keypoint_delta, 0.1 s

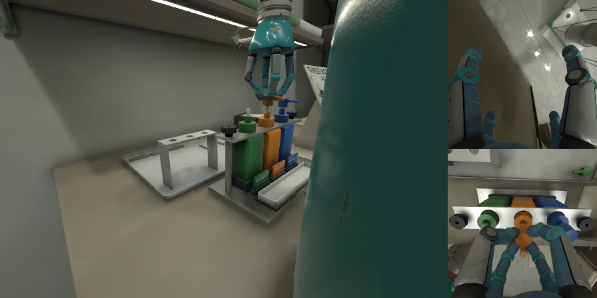R 92 26 394, 1 100 1, 100 -1 2, 17, tips 0 -14 122, 17 0 123, 0 17 123, -14 0 123. L -445 -55 -292, 0 100 0, 51 0 86, 126, tips 0 73 123, 73 0 123, 0 -73 123, -73 0 123. Base. Head -60 20. Camera 223, 0 35 94, 100 0 0

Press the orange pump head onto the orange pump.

R500503500514500501484500500t500511494i481500490m500482490r519500489 L500500500 B500500500
